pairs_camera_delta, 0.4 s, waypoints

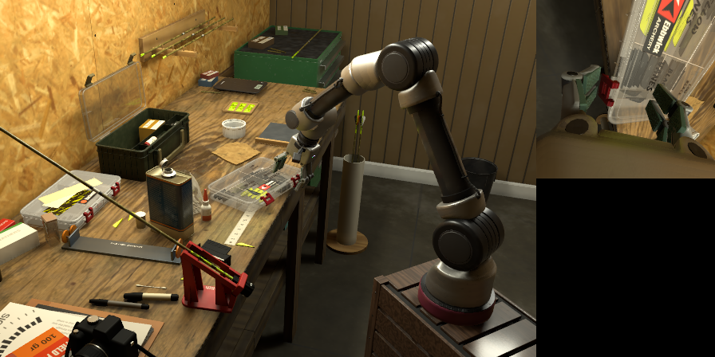R 67 -7 1795, -32 71 62, -74 -60 31, 84. Camera 852, 2 -89 -46

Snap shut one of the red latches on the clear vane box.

rotation rx=+0.0 ry=+0.0 rz=+0.1 grip=-14
